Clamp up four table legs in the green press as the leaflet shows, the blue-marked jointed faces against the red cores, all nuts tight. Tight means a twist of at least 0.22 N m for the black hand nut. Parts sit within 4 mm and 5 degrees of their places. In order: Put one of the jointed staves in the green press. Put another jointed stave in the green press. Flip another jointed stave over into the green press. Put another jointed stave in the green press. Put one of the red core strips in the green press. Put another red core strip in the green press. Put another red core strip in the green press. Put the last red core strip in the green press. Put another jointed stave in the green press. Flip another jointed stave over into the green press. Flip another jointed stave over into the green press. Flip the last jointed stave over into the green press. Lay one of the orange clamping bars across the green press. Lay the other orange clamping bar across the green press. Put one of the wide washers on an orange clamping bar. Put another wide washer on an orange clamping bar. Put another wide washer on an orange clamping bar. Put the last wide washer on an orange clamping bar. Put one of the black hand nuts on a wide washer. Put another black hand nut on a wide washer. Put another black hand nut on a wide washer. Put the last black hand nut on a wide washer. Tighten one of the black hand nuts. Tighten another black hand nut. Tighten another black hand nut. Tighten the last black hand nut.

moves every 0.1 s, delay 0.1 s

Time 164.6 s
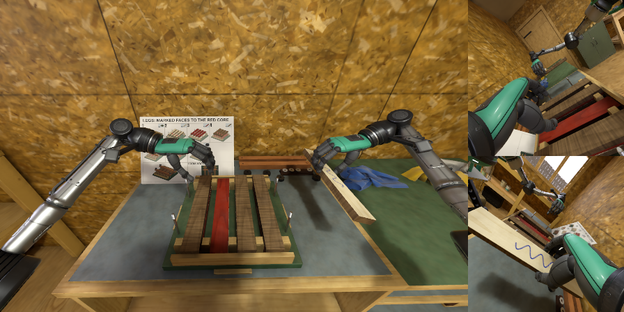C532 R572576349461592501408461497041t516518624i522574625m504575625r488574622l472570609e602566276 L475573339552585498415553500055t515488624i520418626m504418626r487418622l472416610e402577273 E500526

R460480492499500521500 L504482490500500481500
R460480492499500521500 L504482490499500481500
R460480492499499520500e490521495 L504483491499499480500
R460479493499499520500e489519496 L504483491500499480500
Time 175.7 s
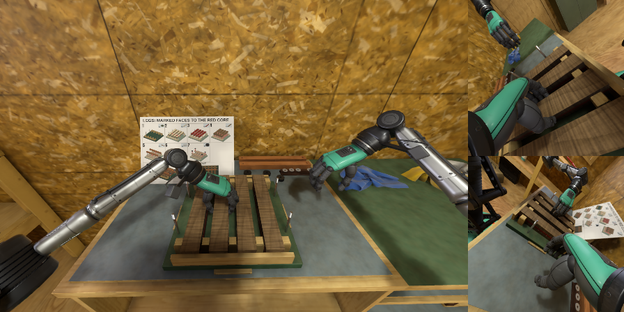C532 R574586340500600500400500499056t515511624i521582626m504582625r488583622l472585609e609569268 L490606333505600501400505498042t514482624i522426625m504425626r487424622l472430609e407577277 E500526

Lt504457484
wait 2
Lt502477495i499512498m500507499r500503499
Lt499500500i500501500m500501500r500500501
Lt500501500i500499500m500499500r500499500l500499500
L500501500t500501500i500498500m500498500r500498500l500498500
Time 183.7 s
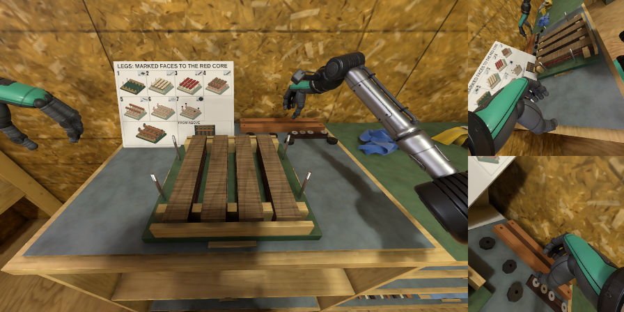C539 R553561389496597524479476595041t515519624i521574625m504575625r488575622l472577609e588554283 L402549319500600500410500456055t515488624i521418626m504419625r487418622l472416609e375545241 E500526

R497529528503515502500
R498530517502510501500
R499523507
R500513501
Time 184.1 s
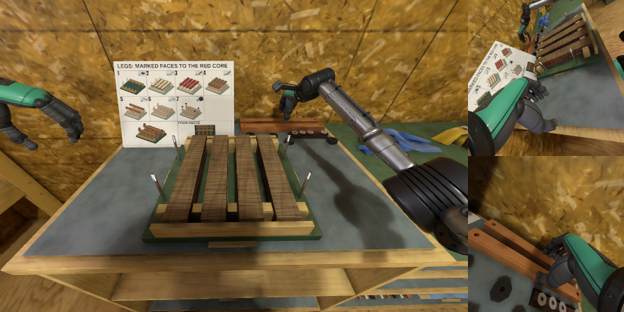C539 R552572401498596527499473596041t515519624i521575625m504575625r488575622l472577609e579555286 L402550319500600500410500456055t515488624i521418626m504419625r487418622l472416609e375545241 E500526

hold
hold
hold
R500500500
hold
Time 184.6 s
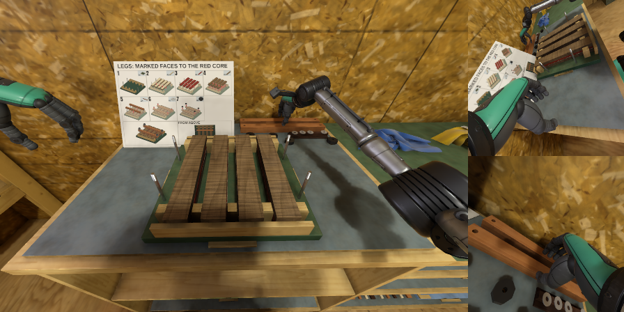C539 R552574401498596527500473596041t515519624i521575625m504575625r488575622l472577609e579556286 L402550319500600500410500456055t515488624i521418626m504419625r487418622l472416609e375545241 E500526

hold
R501506500
R501514500500499499500
R501520500e503506497
R501520500
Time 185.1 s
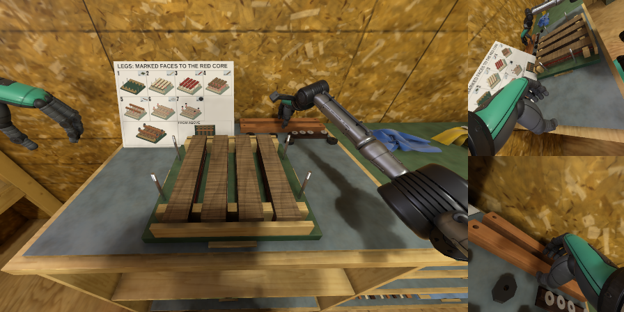C539 R552578401499596527499473596041t515519624i521575625m504575625r488575622l472577609e579557286 L402550319500600500410500456055t515488624i521418626m504419625r487418622l472416609e375545241 E500526

R501516500
R500512499
hold
R500502500
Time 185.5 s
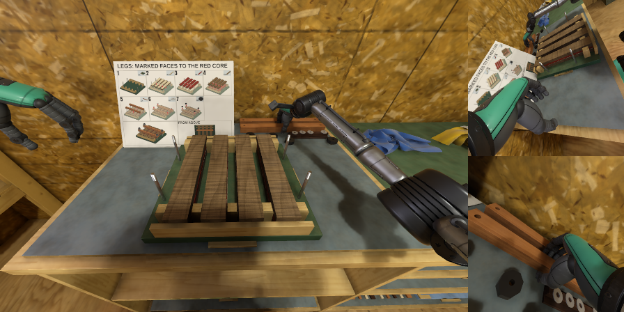C539 R552584401499596527498473596041t515519624i521575625m504575625r488575622l472577609e579559285 L402550319500600500410500456055t515488624i521418626m504419625r487418622l472416609e375545241 E500526

hold
hold
Rt500502500i500498500m500498500r500496500l500498500
Rt500504500i500496500m500496500r500494500l500496500
Ri500496500m500495500r500494500l500496500
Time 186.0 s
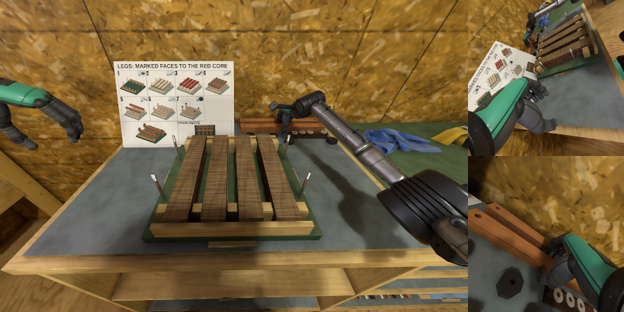C539 R552584401499596527499473596039t515519624i521573625m504574625r488573622l472576609e579559285 L402550319500600500410500456055t515488624i521418626m504419625r487418622l472416609e375545241 E500526

Rt500504500i500496500m500496500r500500499l500496500
Rt500503500i500496500m500495500l500495500
Rt500503500i500496500m500495500l500495500
Rt500506499m500499499r500499500
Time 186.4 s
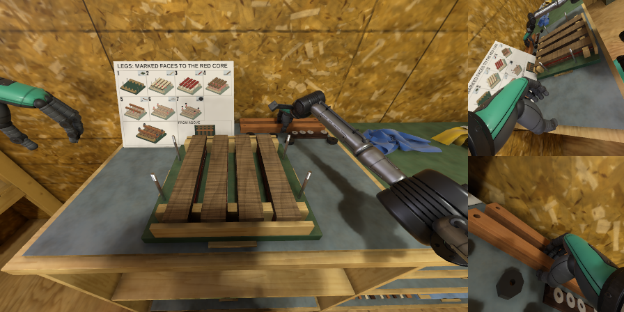C539 R552584401499596527498473596031t515523624i521569625m504569625r488572621l472570609e579559285 L402550319500600500410500456055t515488624i521418626m504419625r487418622l472416609e375545241 E500526

Rt502523494i500489497m500495498r500498500l501498500
Rt504537485i500482494m500491496r500496499
Rt505539483i499479493m500489496r500495499
R500497500t504539482i499477491m500486495l500498500
R500488500
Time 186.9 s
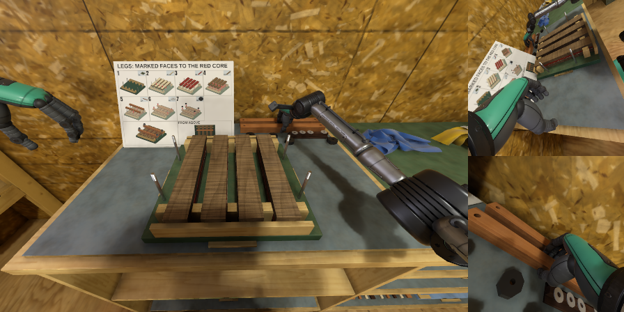C539 R552585401499596527498473596027t515527624i521568625m504569625r487570621l473567609e579560285 L402550319500600500410500456055t515488624i521418626m504419625r487418622l472416609e375545241 E500526

R500476500i500476491r501495499l500498500
R500460499
R499450497
R498446489
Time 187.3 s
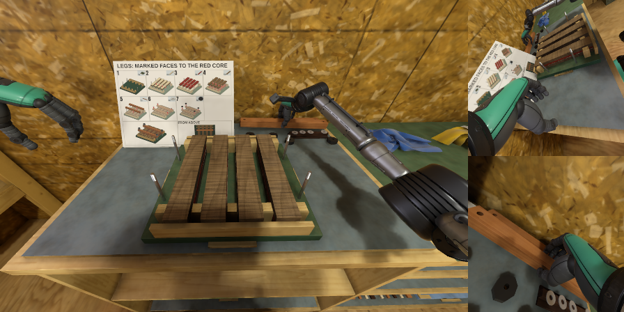C539 R552576401499596527499473596026t516526624i521568625m503568625r488569621l473565609e579556286 L402549319500600500410500456055t515488624i521418626m504419625r487418622l472416609e375545241 E500526

R496450478
R495463463e525498490
R493475452e531505485
R491486445e531510482
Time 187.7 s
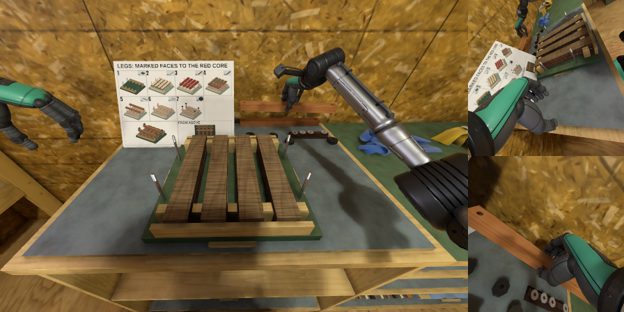C539 R551557393499596528499472596026t516527624i521568625m503568625r488569621l473565609e584551285 L402550319500600500410500456055t515488624i521418626m504419625r487418622l472416609e375545241 E500526

R490488444e527509482
R488491444e523507484
R485492445e518505487
R480493446e511503491
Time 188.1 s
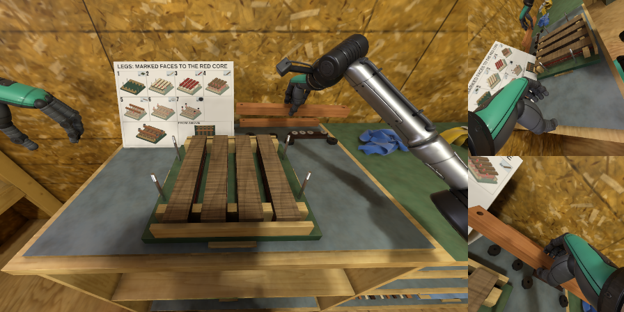C539 R546551371499596529499471596026t516526624i521568625m503568625r488569621l473565609e596555278 L402550319500600500410500456055t515488624i521418626m504419625r487418622l472416609e375545241 E500526

R476493448e506501495
R472496450499500499500
R469498452
R465498455t502539482i499477492
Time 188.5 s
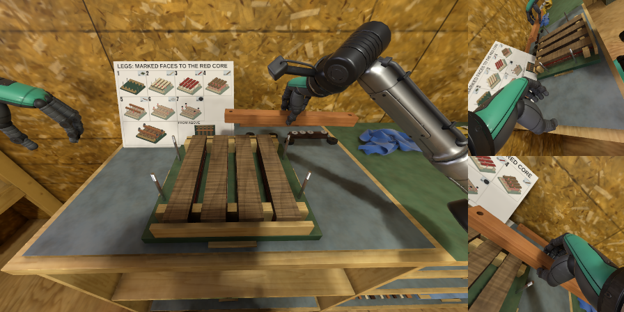C539 R537549350499596529499471596026t516526624i521568625m503568625r488569621l473565609e599556275 L402550319500600500410500456055t515488624i521418626m504419625r487418622l472416609e375545241 E500526

R462499457
R461499457e479496515
R461499457e481485515
R461499457e483472515
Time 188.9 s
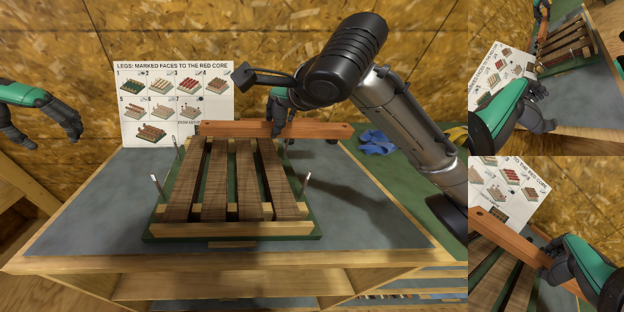C539 R522549332499596528499472596026t516526624i521568625m503568625r488569621l473565609e593556279 L402549319500600500410500456055t515488624i521418626m504419625r487418622l472416609e375545241 E500526

R461500457e482464515
R463500458e478461515
R466500462e475461513
R474504472500500500500e480468508
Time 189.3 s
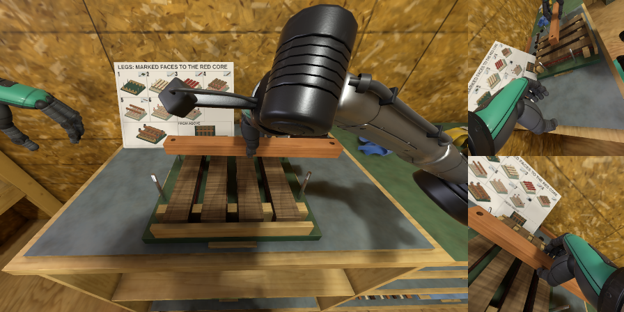C539 R506549315499596528498472596026t516526624i521568625m503568625r488569621l473565609e585544286 L402550319500600500410500456055t515488624i521418626m504419625r487418622l472416609e375545241 E500526

R483507482500500500500e487479504
R493506491e495490501
R498502496499500500500
Rt501539482m501487496
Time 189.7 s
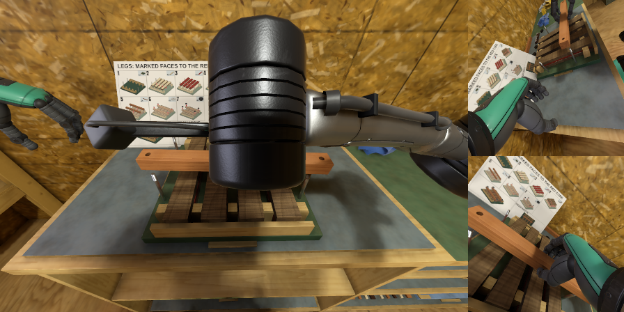C539 R498551306499596528499472596026t516526624i522568625m503568625r488569621l473565609e580534288 L402550319500600500410500456055t515488624i521418626m504419625r487418622l472416609e375545241 E500526

R500499500
hold
hold
R499501501498499500500e502498499
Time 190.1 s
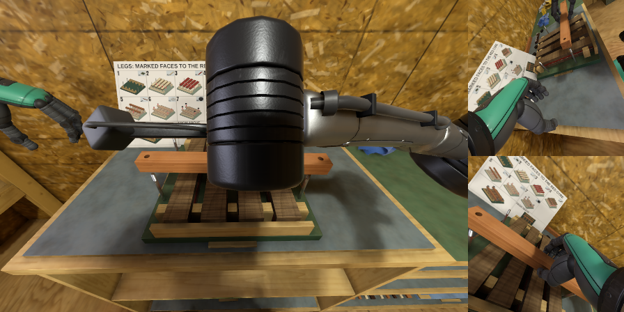C539 R498551306499596527499473596026t516526624i522568625m504568625r488569621l473565609e579534288 L402550319500600500410500456055t515488624i521418626m504419625r487418622l472416609e375545241 E500526

R498504501495497499500e503495498
R498504501495497499500e503494498
R499503501496498499500e503495499
R499501501497499500500
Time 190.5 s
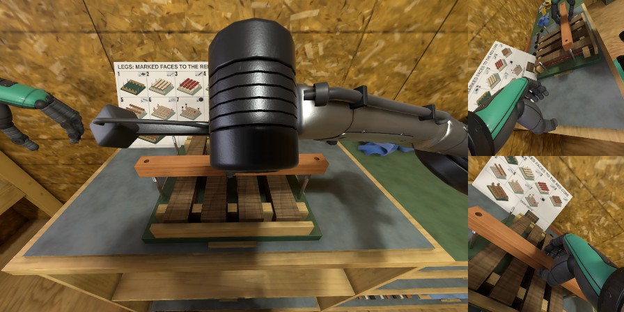C539 R497553307499598522495478597026t516526624i522568625m504568625r488569621l473565609e580533287 L402550319500600500410500456055t515488624i521418626m504419625r487418622l472416609e375545241 E500526

hold
hold
hold
hold
R501502499501500501500e503497498
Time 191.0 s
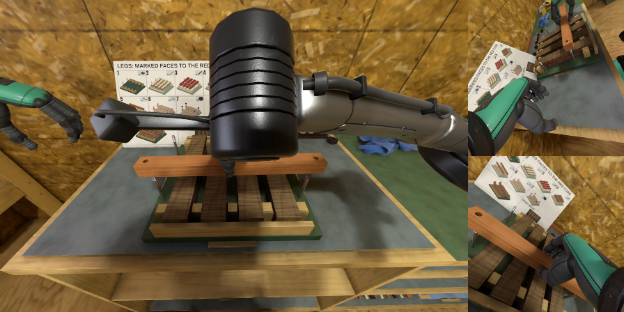C539 R497553307499598520495480598026t516526624i522568625m504568625r488569621l473565609e581532287 L402549319500600500410500456055t515488624i521418626m504419625r487418622l472416609e375545241 E500526

R501505499e506495497
R501506500e505494497
R501506500e504495498
R501506499e503494498
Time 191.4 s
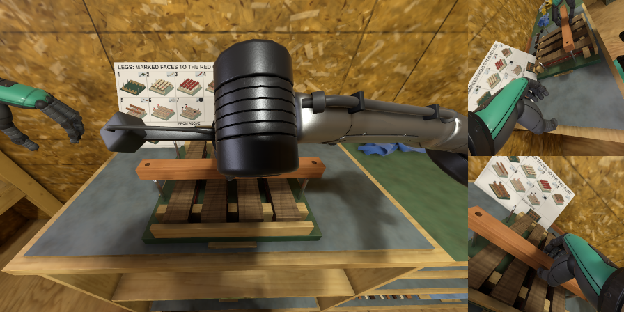C539 R497556307498598521495479598026t516526624i522568625m504568625r488569621l473565609e583530286 L402550319500600500410500456055t515488624i521418626m504419625r487418622l472416609e375545241 E500526

R500505499e503493498
R500502500
hold
hold
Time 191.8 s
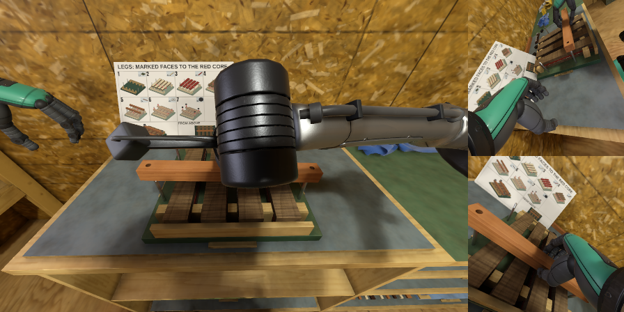C539 R497558307498598521495479598026t516526624i522568625m504568625r488569621l473565609e583529286 L402550319500600500410500456055t515488624i521418626m504419625r487418622l472416609e375545241 E500526

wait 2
R500495500e500494499
R500491500e501489498
R500488500e501485497
R500489499e501486497
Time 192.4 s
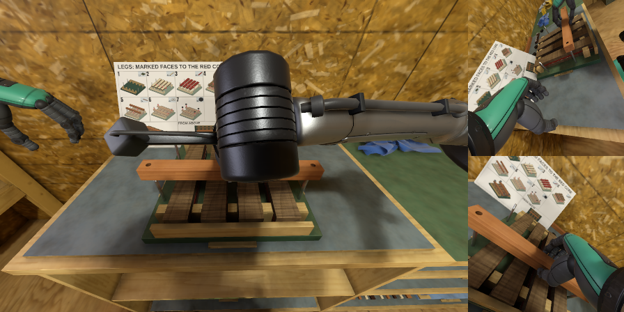C539 R497556307498598521495479598026t516526624i522568625m504568625r488569621l473565609e584527285 L402550319500600500410500456055t515488624i521418626m504419625r487418622l472416609e375545241 E500526

R500489499e501485496
R500491500e500487496
R500494500
hold
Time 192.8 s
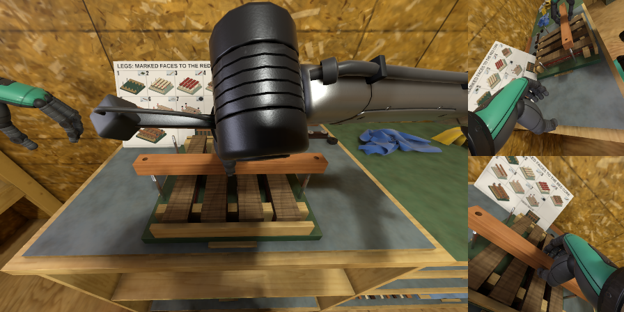C539 R497552307498598521495479598026t516526624i522568625m504568625r488569621l473565609e584521284 L402550319500600500410500456055t515488624i521418626m504419625r487418622l472416609e375545241 E500526

hold
hold
hold
hold
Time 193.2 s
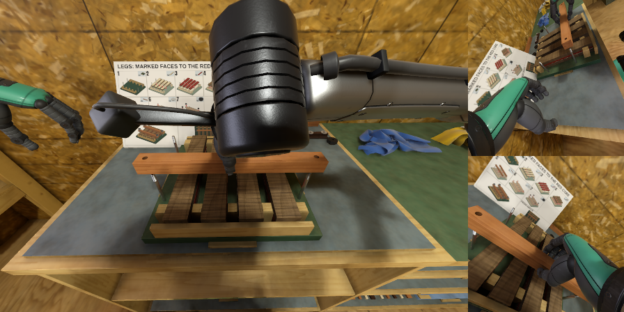C539 R497552307498598521495479598026t516526624i522568625m504568625r488569621l473565609e584520284 L402550319500600500410500456055t515488624i521418626m504419625r487418622l472416609e375545241 E500526

R500503499500501500500
R500508500500501499500
R500510500t501539482m501486494
R500509500
R500507499
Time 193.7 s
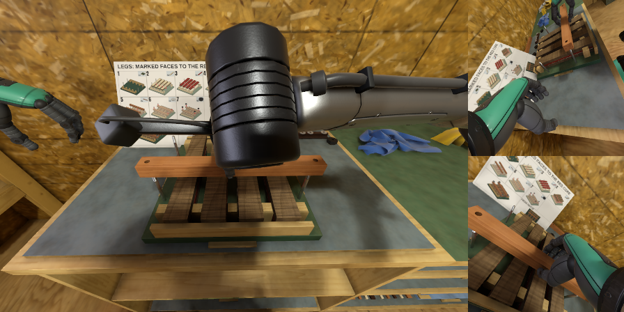C539 R497554307499598521496479598026t516526624i522568625m504568625r488569621l473565609e583522284 L402550319500600500410500456055t515488624i521418626m504419625r487418622l472416609e375545241 E500526

R500506499
R500504499
R500502500
hold
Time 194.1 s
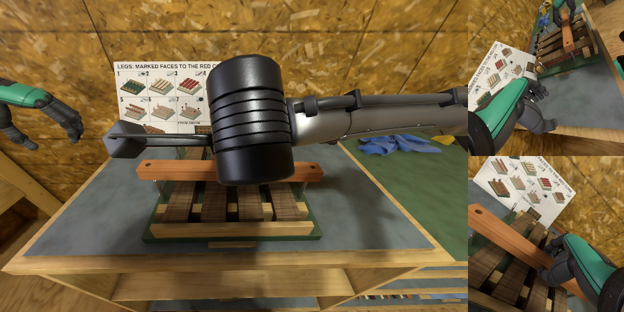C539 R497557307499598521496479598026t516526624i522567625m505568625r488569621l473565609e583523285 L402550319500600500410500456055t515488624i521418626m504419625r487418622l472416609e375545241 E500526

hold
hold
R500495499
R500491499
R500488500
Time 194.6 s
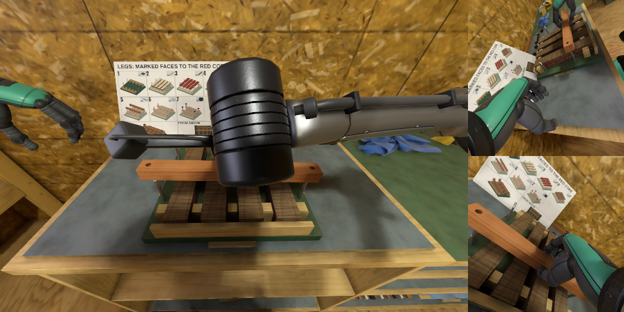C539 R497557307499598521496479598026t516526624i522567625m505568625r488569621l473565609e583523284 L402550319500600500410500456055t515488624i521418626m504419625r487418622l472416609e375545241 E500526

R500488500
R500489500
R500491500
hold
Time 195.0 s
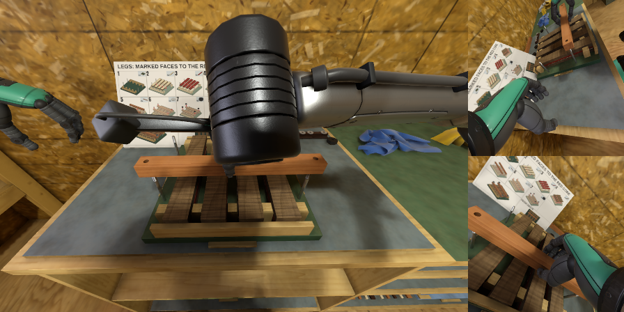C539 R497553307499598521496479598026t515526624i522567625m505568625r488569621l473565609e583521284 L402550319500600500410500456055t515488624i521418626m504419625r487418622l472416609e375545241 E500526

hold
R500499499
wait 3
R500502500500501500500
R500506500
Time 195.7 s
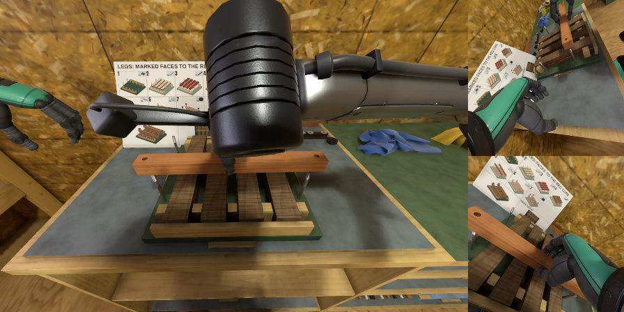C539 R497552307499598521496479598026t515526624i522567625m505568625r488569621l473565609e583521284 L402550319500600500410500456055t515488624i521418626m504419625r487418622l472416609e375545241 E500526

R500508500499501500500
R500507499
R500506499
R500506499e501498499
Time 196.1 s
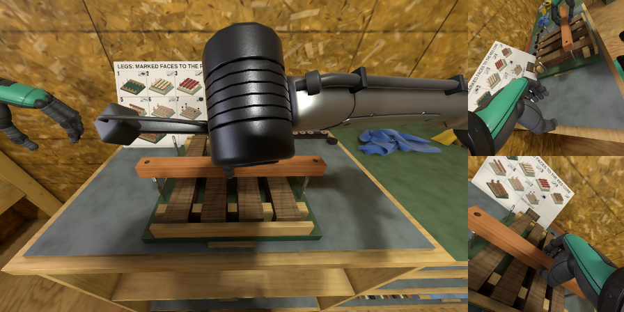C539 R497555307499598520497480598026t515526624i522567625m505568625r488569621l473565609e583522285 L402550319500600500410500456055t515488624i521418626m504419625r487418622l472416609e375545241 E500526

R500505500e501498499
R501504500e501502500
Re501504501
R500501500
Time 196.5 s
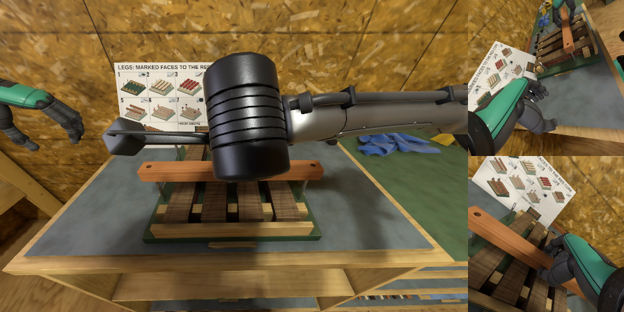C539 R497557307499598520497480598026t515526624i522567625m505568625r488569621l473565609e583523285 L402550319500600500410500456055t515488624i521418626m504419625r487418622l472416609e375545241 E500526

hold
hold
hold
hold
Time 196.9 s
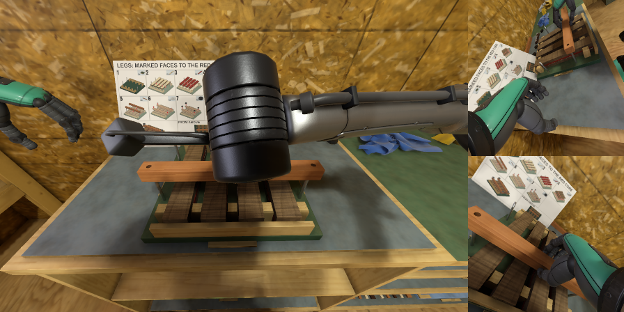C539 R497557307499598520497480598026t515526624i522567625m505568625r488569621l473565609e583522285 L402549319500600500410500456055t515488624i521418626m504419625r487418622l472416609e375545241 E500526

hold
R500505500
R500511499
R500516499
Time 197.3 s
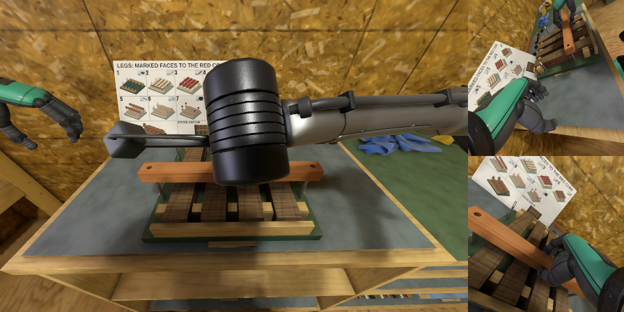C539 R497559307500598520497480598026t515526624i522567625m505568625r488569621l473565609e583523285 L402549319500600500410500456055t515488624i521418626m504419625r487418622l472416609e375545241 E500526

R501516499
R501513500
R500509499
hold
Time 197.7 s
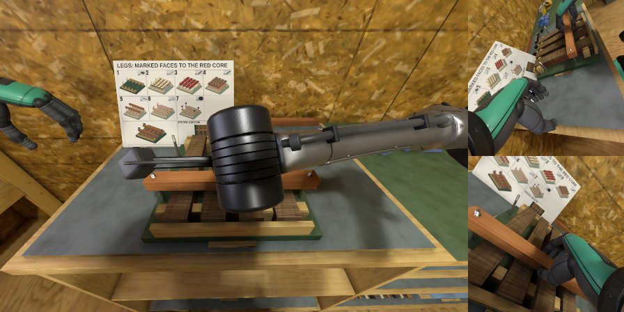C539 R497565307499598520497480598026t515526624i522567625m505568625r488569621l473565609e583526285 L402549319500600500410500456055t515488624i521418626m504419625r487418622l472416609e375545241 E500526

R500501499
hold
Rt503539482i498477491m501487495
Rt501531488i498482494m501490496r500497500
Rt500511498i500494499m500496499r500499500
R500499500t500499500i501500500m499500500r500501500l500501500
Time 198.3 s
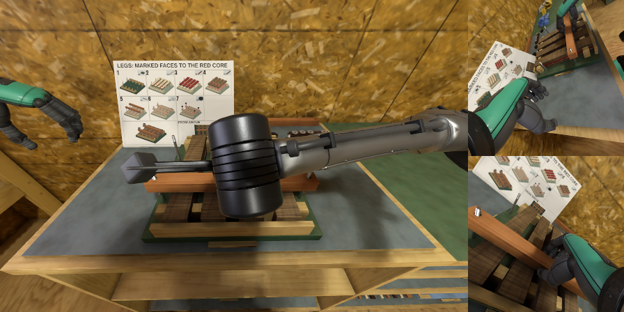C539 R497566306500598520497480598026t515526624i520567625m505568625r488569621l473565609e583527285 L402549319500600500410500456055t515488624i521418626m504419625r487418622l472416609e375545241 E500526

Rt500499500i501501500m499501500l500502500
Rt500499500i501502500m500502500r500502500l500503500
Rt500499500i501502500m500502500r500503500l500503500
Rt500494499i500506500m500505500r500506500l500507500
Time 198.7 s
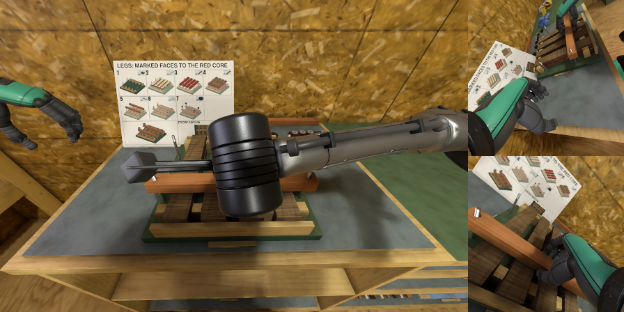C539 R497566307499598520497480598031t515523624i521570625m505570625r488570621l473567610e583527285 L402549319500600500410500456055t515488624i521418626m504419625r487418622l472416609e375545241 E500526

Rt500494500i500506500m500506500r500506500l500510500
Rt500497500i499503500m500503500r500503500
Rr500499500
R500498499m499500500
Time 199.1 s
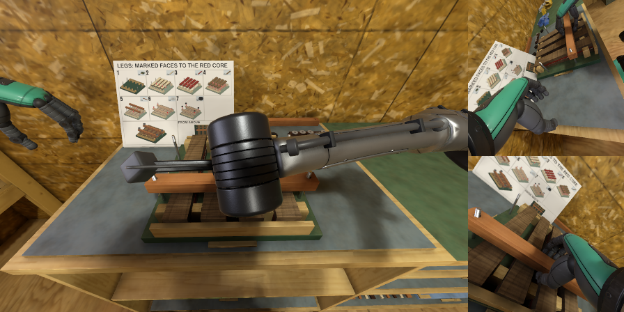C539 R497566307500598520497480598042t515518624i522575625m505575625r488577621l473577610e583527285 L402549319500600500410500456055t515488624i521418626m504419625r487418622l472416609e375545241 E500526

R500490500e500492498
R501480501
R506469506
R513465513
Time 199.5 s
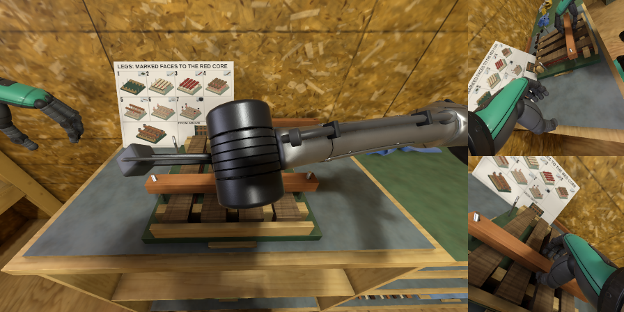C539 R497562307499598520497480598042t515518624i521575625m504575625r488575621l473577610e583525285 L402550319500600500410500456055t515488624i521418626m504419625r487418622l472416609e375545241 E500526

R523474525501500500500
R532488534502500500500
R537497539
R538499540502500501500e532509480
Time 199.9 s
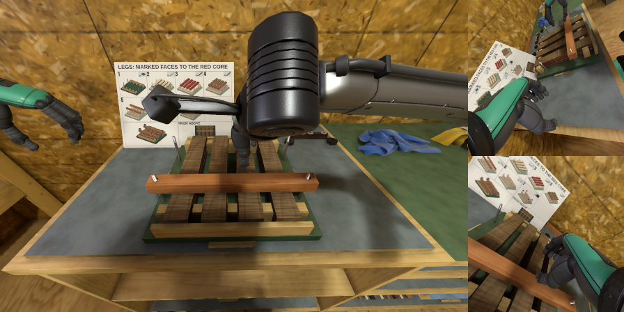C539 R506552316500598521497479598042t515518624i521575625m504575625r488575621l473577610e592524281 L402550319500600500410500456055t515488624i521418626m504419625r487418622l472416609e375545241 E500526

R537499540502500501500
R537499540503501501500
R537499540
R537500540503500500500
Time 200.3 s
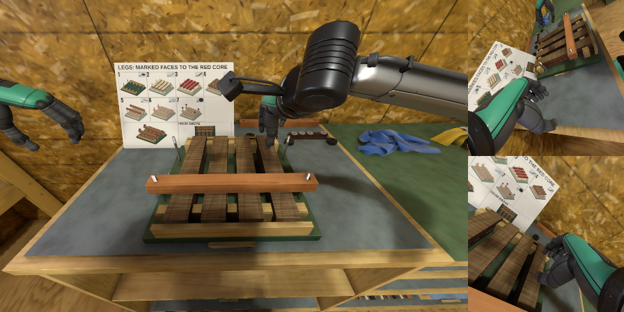C539 R521552333499597524497476597042t515518624i521575625m504575625r488575621l473577610e603528273 L402550319500600500410500456055t515488624i521418626m504419625r487418622l472416609e375545241 E500526

R535500542503500500500
R532501544503500501500e507505494
R528502546503500501500e502504499
R524504548e496504505
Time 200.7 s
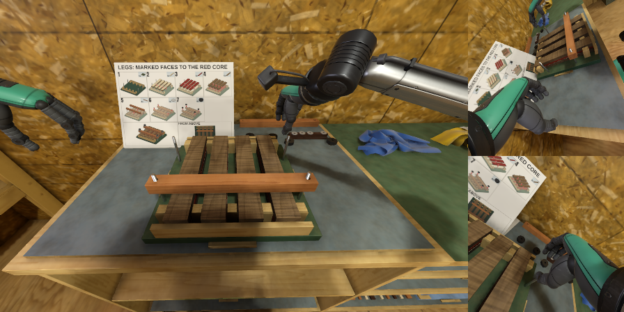C539 R536552351499596527497473596042t515518624i521575625m504575625r488575621l473577610e608531269 L402550319500600500410500456055t515488624i521418626m504419625r487418622l472416609e375545241 E500526

R519506550503500500500e490504510
R515508551e486505514
R511509552504500501500e481505518
R508511553e476506521
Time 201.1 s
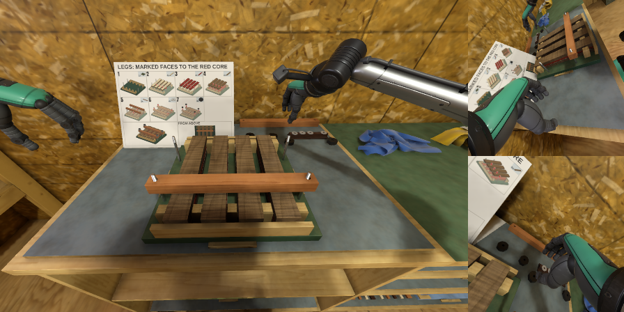C539 R545554371499596530497470595042t515518624i521575625m504575625r488575621l473578610e605532273 L402550319500600500410500456055t515488624i521418626m504419625r487418622l472416609e375545241 E500526

R506509554504501501500e471504522
R505511553504501500500e466505523
R504510553504500500500e460505524
R504513552503500501500e454506522
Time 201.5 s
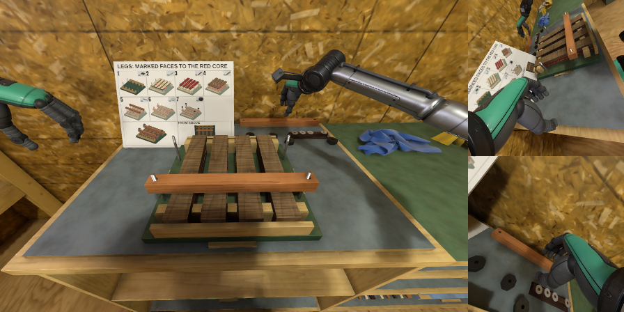C539 R549558393498594533498467594041t515518624i521575625m504575625r488575621l473578610e593534281 L402550319500600500410500456055t515488624i521418626m504419625r487418622l472416609e375545241 E500526

R503521544503500501500
R502527533
R500527519
R499520508502501500500
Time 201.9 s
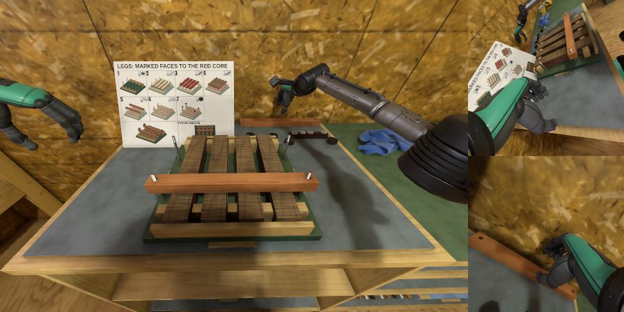C539 R551566410498594535498465594041t515518624i521575625m504575625r488575621l473578610e575538289 L402550319500600500410500456055t515488624i521418626m504419625r487418622l472416609e375545241 E500526

R498511501
R499504500501500500500
hold
hold
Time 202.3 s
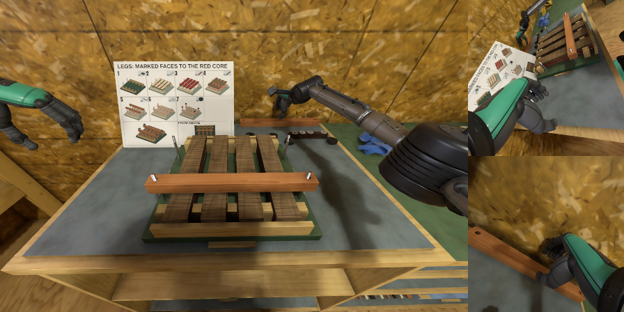C539 R551572413498593536499463593041t515518624i521575625m504575625r488575621l473578610e572540290 L402550319500600500410500456055t515488624i521418626m504419625r487418622l472416609e375545241 E500526

hold
hold
hold
R501506499t500494500i500506500m500506500r500507500l500506500
R503513499501501499500t500492500i500508500m500508500r500509500l500508500
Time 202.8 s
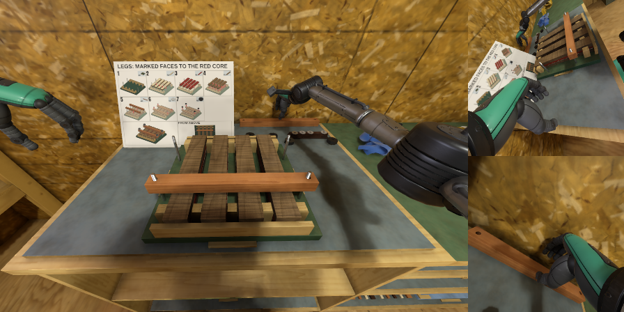C539 R551572413498593537498463593042t515518624i521575625m504575625r488575621l473578610e572540290 L402550319500600500410500456055t515488624i521418626m504419625r487418622l472416609e375545241 E500526

R504519500i500507500
R502520500
R500519500
R500514499
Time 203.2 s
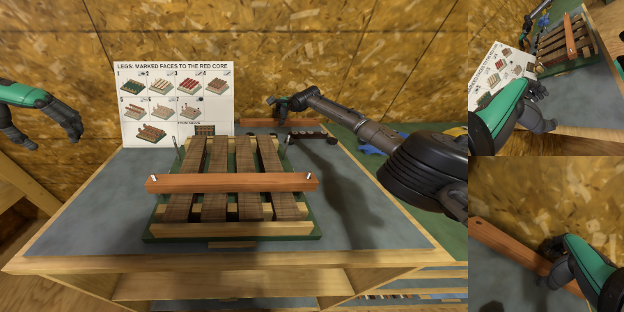C539 R552580413499593537499463593057t515511624i521583625m504583625r488584621l473586609e573543290 L402550319500600500410500456055t515488624i521418626m504419625r487418622l472416609e375545241 E500526

R500506500
hold
hold
hold
